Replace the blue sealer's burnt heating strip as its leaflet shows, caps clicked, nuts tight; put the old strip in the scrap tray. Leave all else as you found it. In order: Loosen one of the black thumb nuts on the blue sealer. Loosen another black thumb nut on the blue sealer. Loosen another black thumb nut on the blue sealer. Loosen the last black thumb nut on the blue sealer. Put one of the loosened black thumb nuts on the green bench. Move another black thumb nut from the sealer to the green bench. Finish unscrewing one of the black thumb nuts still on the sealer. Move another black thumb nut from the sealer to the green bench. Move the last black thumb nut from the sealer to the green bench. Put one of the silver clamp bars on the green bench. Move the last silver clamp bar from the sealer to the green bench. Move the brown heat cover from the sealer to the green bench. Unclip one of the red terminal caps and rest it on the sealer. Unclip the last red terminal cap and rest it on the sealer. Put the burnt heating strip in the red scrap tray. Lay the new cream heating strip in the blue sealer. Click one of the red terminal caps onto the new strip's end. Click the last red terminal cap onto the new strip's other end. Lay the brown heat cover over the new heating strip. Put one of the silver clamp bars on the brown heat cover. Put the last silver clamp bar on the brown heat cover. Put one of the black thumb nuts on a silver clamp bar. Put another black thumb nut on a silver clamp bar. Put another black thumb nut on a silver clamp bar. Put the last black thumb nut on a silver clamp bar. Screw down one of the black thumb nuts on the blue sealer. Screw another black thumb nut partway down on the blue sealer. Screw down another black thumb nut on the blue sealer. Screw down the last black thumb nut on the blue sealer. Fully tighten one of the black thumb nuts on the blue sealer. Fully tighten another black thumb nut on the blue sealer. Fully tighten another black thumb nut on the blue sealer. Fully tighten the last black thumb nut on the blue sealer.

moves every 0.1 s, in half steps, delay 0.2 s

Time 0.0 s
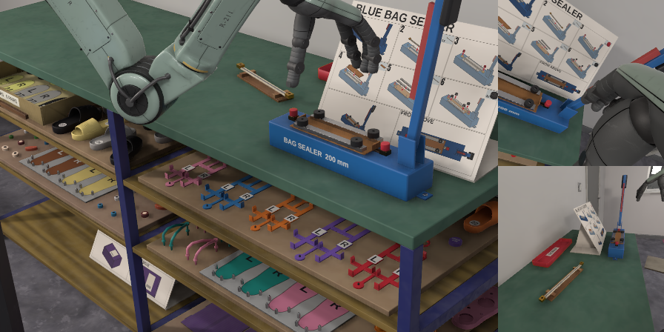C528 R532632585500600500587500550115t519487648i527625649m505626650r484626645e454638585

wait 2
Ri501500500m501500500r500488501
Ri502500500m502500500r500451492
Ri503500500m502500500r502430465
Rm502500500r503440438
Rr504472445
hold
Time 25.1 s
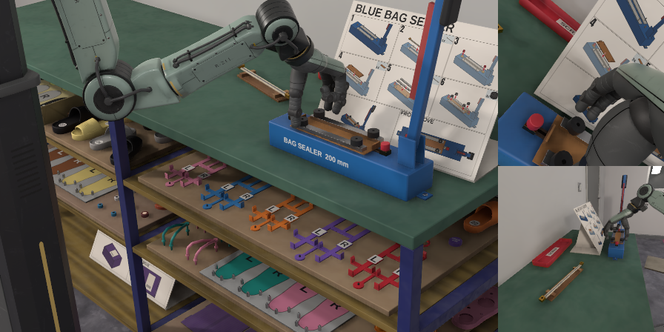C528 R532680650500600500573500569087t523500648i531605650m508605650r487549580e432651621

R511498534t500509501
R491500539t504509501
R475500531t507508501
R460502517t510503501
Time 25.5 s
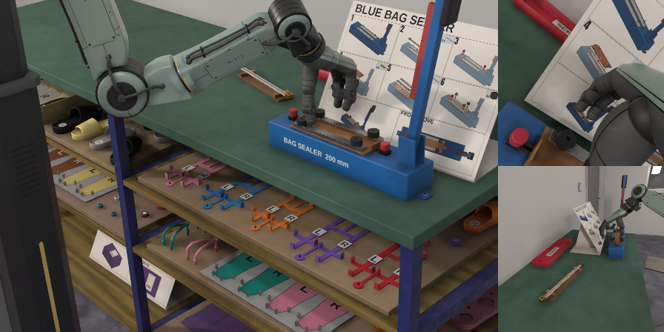C528 R537680653500600500572500569084t513502648i531605650m508605650r487549580e437650622

R460502498t510497501
R469502478t506493500
R485502465t503492500
R505502463t499492500
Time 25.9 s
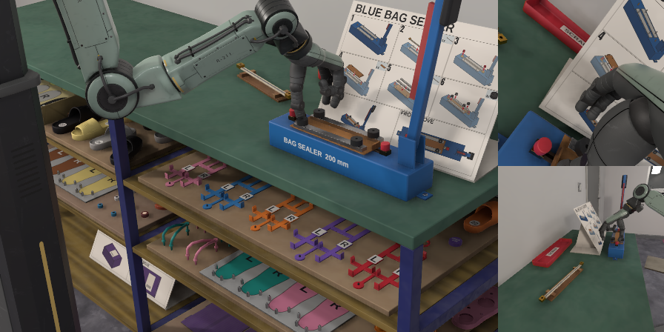C528 R530680657500600500572500569072t523514649i531605650m508605650r487549580e432651622

R520502470t495493500
R532500482t492497499
R538498500t491501499
R535498521t493505500
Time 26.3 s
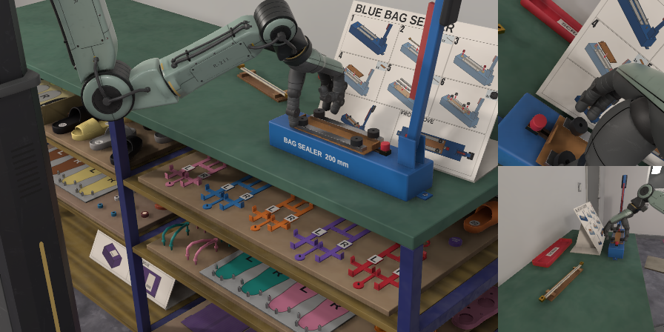C528 R531680650500600500573500569085t526502649i531605650m508605650r487549580e431651621

R521500535t497507500
R499500543t500507501
R480500538t503506501
R463500524t507503501
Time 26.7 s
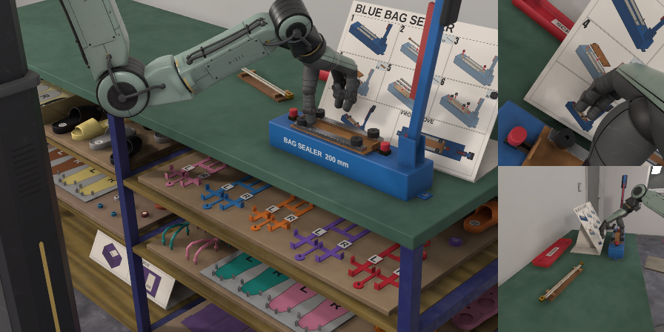C528 R537680654500600500572500569082t514504648i531605650m508605650r487549580e437650622

R455502505t509499501
R460502483t507495500
R477500465t503493500
R497500456t500493500
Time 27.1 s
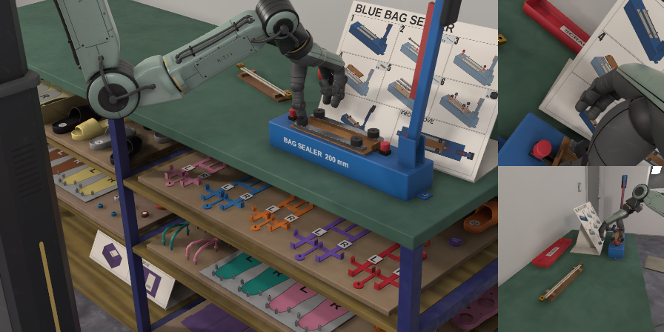C528 R530680658500600500572500569072t520514649i531605650m508605650r487549580e432651622

R517502460t498495500
R535502469t496497499
R534500481t496500499
R518498491t497501500
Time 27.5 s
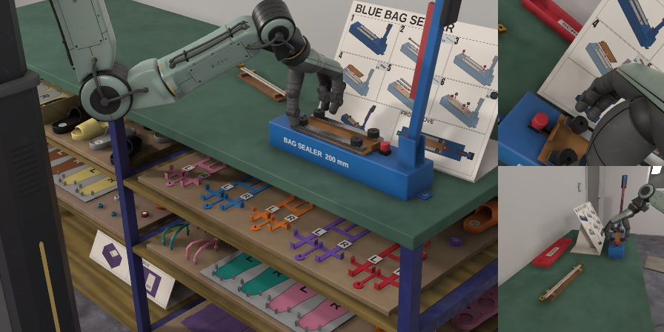C528 R530680650500600500573500569081t523505649i531605650m508605650r487549580e430651621

Rt499502500
hold
hold
hold
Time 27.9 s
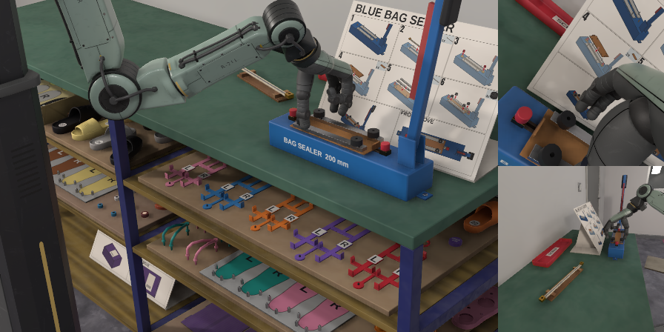C528 R534680647500600500573500569080t519506648i531605650m508605650r487549580e434651620

R500482500
R499466502
R499472502
hold
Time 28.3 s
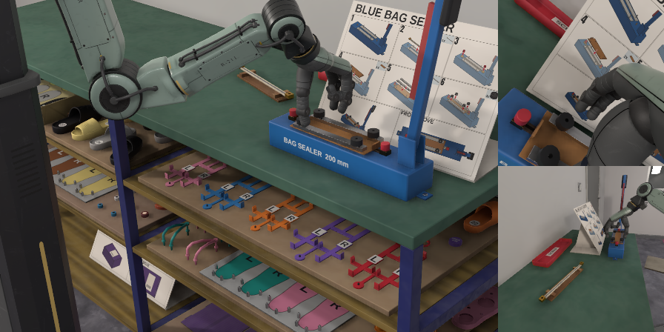C528 R534677647500600500573500569079t520507648i531605650m508605650r487549580e435651620

hold
hold
Ri500501500m500499500
Rt500495501i497506501m499485496
Rt500488501i493513501m498459476
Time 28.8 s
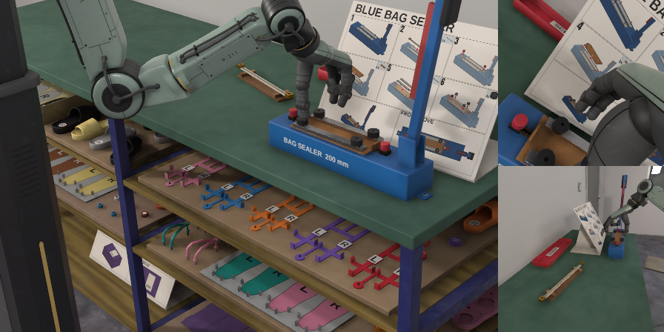C528 R534675647500600500573500569079t520507648i531605650m508605650r487549580e436650620

Rt500483500i492517499m499453455
Rt500486498i492513497m501466452
Ri495506498
Rm501496487
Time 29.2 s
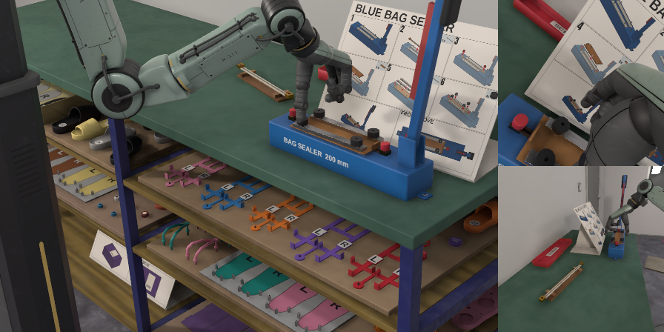C528 R534675647500600500573500569078t519495649i525619651m506565626r487549580e436650620

Rm501499493
Rm500500494
R500498500500502500500t500508501i500497501
R498494499500506500500t500512501i500494501
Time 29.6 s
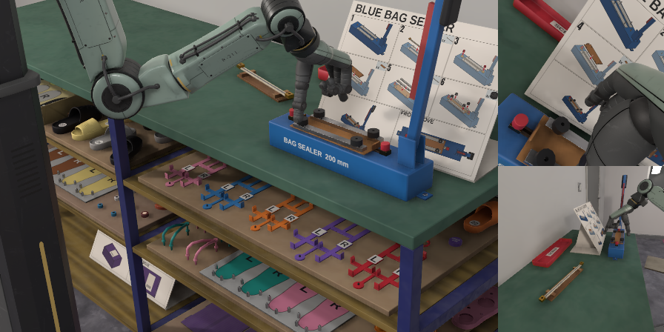C528 R534675647500600500573500569082t520487647i520625648m508552592r487549580e436650620

R498492499500512500500t500514501i500491501
R496494499500516500500t500512500i500490500
R494496498500516500500t500511500i500490500
R494496498500516497500t500509498i500490500
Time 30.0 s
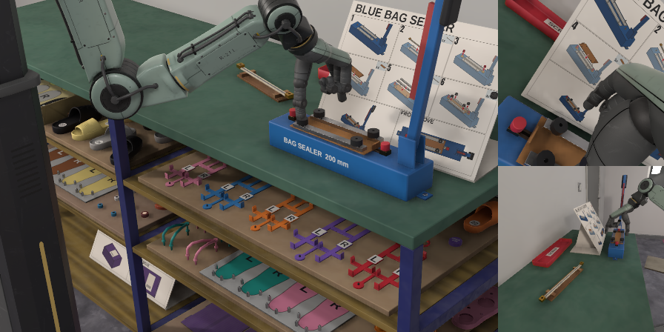C528 R534674647500600500576500565067t520499649i520618650m507552589r487549580e435651620

R494498498500516497500t500510492i500490499
R494500498500516500500t501511484i499489493
R494500498500516500500t502510482i500489488
R493500499500518500500t502507488i502490484
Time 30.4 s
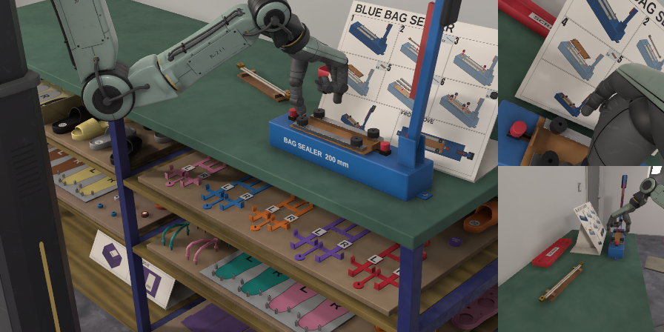C528 R532673647501600500584499554044t520515644i520603649m507552589r487549580e431651621

R493502499500518500500t501507495i503491487
R494502498501516498500i502491493
R494502498500516497500t500505500i501492498
R491502498498516499500t500502500i500497500
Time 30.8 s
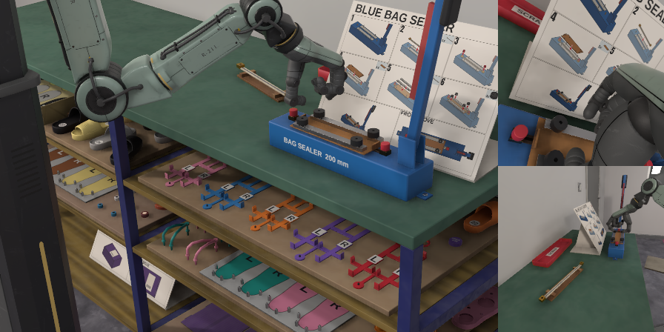C528 R531674646501600500590499543028t522524629i522590633m507552589r487549580e427652621

R491502498500516500500t500504500i500497500
R494504498500516500500t500503498i501491497m501500499r500500498
R494504498500516500500t500499500i500499500m501500500r500500499
R493504499501516498500t500501500i500501500
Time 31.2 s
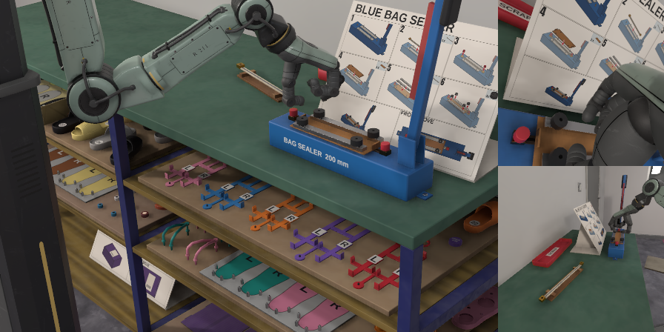C528 R529674646502600500595498530018t522530629i523582630m507552589r487549580e423652621

R493504499500516497500r500500501
R493506496498516499500
R491506498500518500500
R493506499500518500500
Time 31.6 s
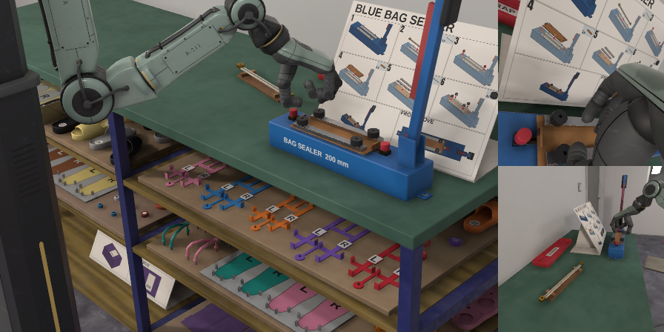C528 R528675645503600500598497518016t522531629i523581630m508552589r487549579e420652620

R494506498500516500500
R494506498500516500500
R494506498501516498500
R493508499500516497500
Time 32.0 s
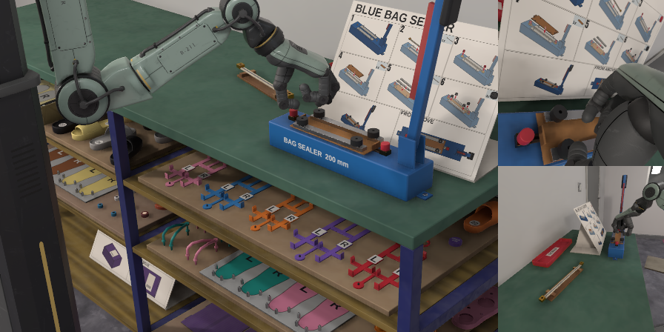C528 R526677645503600500600497504016t522532629i523581630m508552589r487549580e417652620

R493508499498516499500
R494508498500516500500
R494508498500516500500
R494510498500516500500
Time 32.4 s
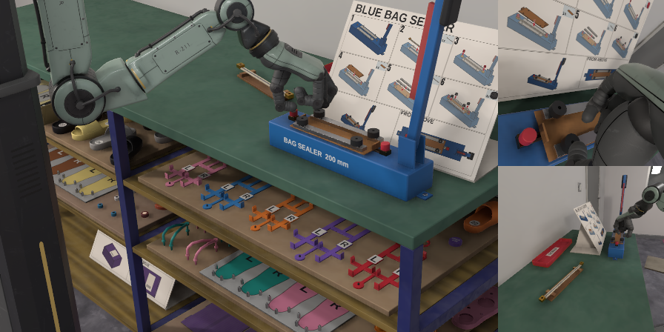C528 R525678644504600499600496492016t522532629i523581630m508552589r487549580e415652619

R494512501500516500500
R496514499500516500500
R498516499500512500500
R500520500500506500500
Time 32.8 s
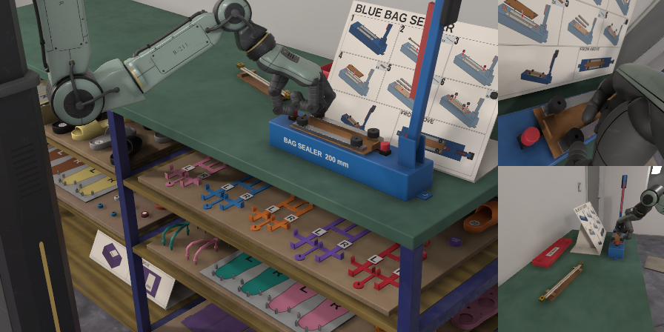C528 R524681644504600499598496479016t522532629i523581630m508552589r487549580e414652619

R499520502
R498512499
R500504500
hold
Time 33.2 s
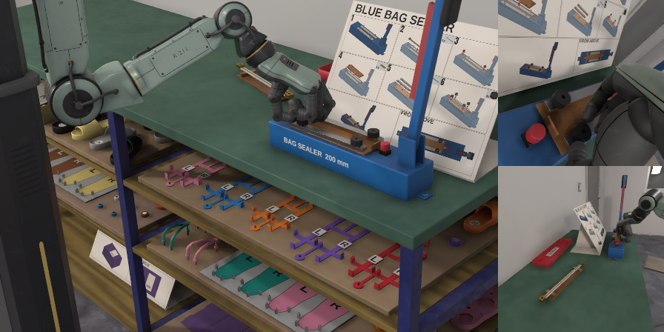C528 R523685644504600499597496475016t522532629i523581630m508552589r487549580e414652618

R500500500
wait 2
R503502500t500503500i500497500
Rt500505500i500496500
R503502500i500496500
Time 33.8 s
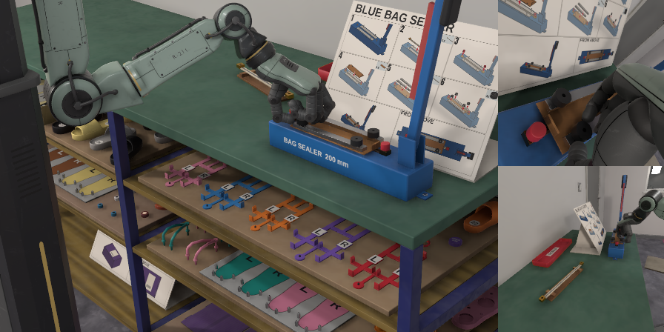C528 R523685644504600499597496475016t522532629i523581630m508552589r487549580e413652618

Ri500496500
Rt500497500i500496500
Ri500496501
Rt500499500i500501500
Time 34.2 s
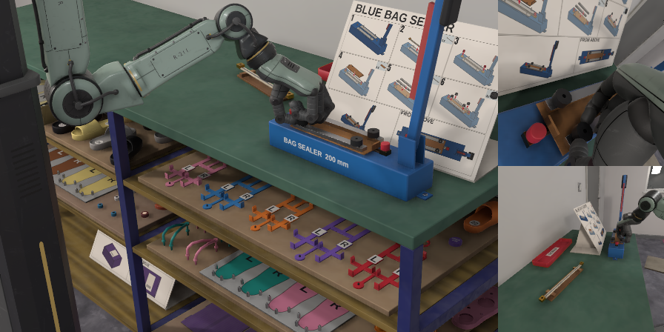C528 R524685644504600499597496475010t522535629i523576630m508552589r487549580e414652618

R500500500500498500500t501506498i501495498m500500499r500500498
R499498502498484499500t501513496i502490495m500500496r500500496
R499496502498470499500t502517493i503485492
R500494500500466500500i503486493m500500496r500500496
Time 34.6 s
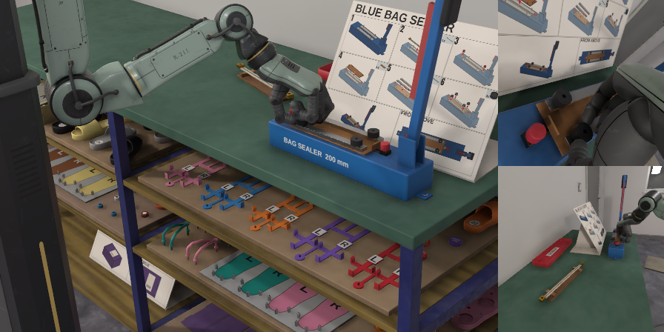C528 R524685644504600499597496477009t522535628i524574630m508552589r487549579e413652618

R500494500499464502500i503485493m500500496r500500497
R500492500497464500500m500500496r500500497
R500488500498466499500i502484492m500500496r500501497
R500478500500480500500m500500496r500501497
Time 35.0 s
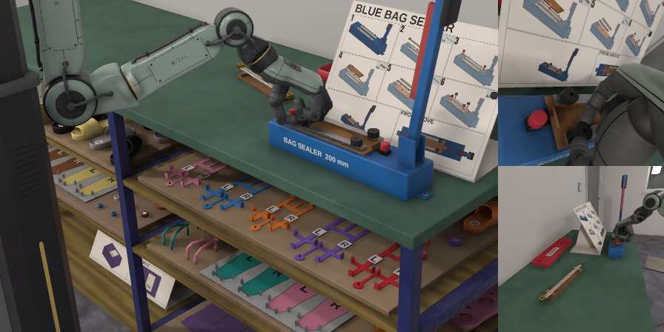C528 R524685644504600498600496504007t523537628i525574631m508552583r487549574e411652618

R497468503
R494458521501498498500t501515492m500500497r500501497
R487464544503496500500t502517491i503483490m500501497
R483486569502496501500t501509497i501493498r500501498
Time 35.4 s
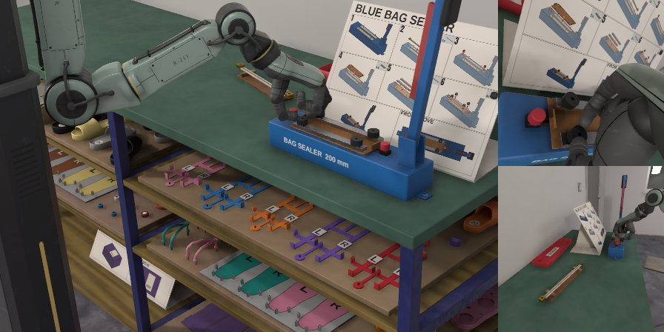C528 R524681645504600498599496517001t523541627i525570629m508552579r487550571e412652619

R482506586502496501500t501508498m500502499r499501498
R482516579502496501500t499495504i499504505m499499513r500498511
R490512541t499498503i499500504
R497504510500498500500t499501503
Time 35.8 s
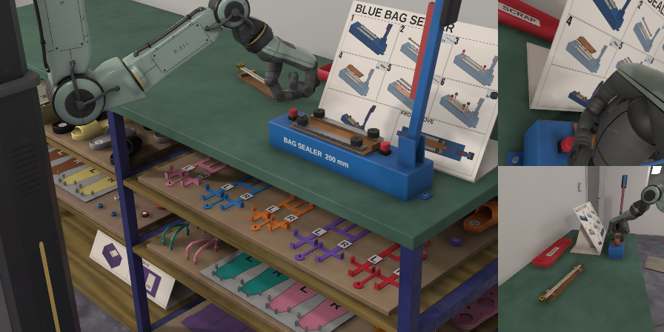C528 R520679661505600500598496520000t523548625i526562627m508554576r486551568e414652619

Rt500504501
Rt500505500i500499500
R500500500500504500500t500501499i500498499
R500500500500526500500t500496499i500503499
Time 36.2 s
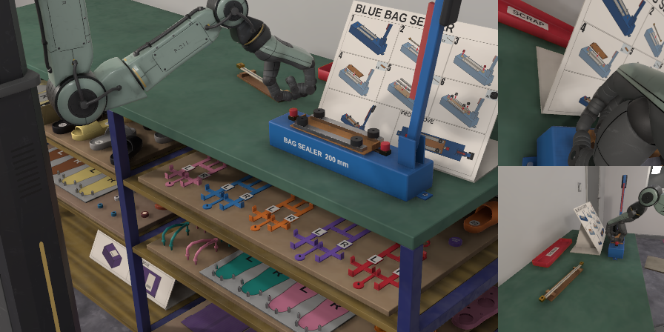C528 R520680664505600499598496521000t522547629i525563631m508552589r487549579e415652619

R500500500503548500500t500489502i499511500
R500500500503556500500t500485502i498517500
R502496491500548500500t500487502i498514500
R505492481500538500500
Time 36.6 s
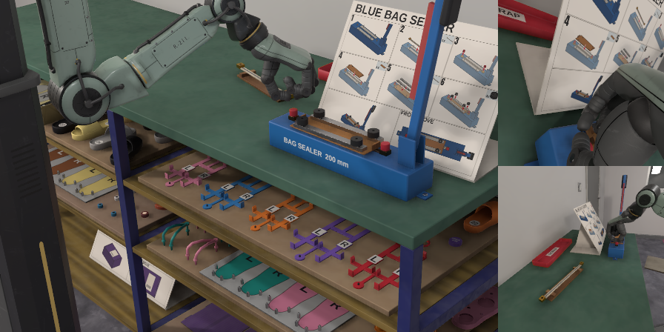C528 R520680664505600500600495496001t522541629i524570631m508552589r487549579e416652619

R506492471500534500500t500498498
R506494464500534500500
R507498459499534502500
R509500458499534502500
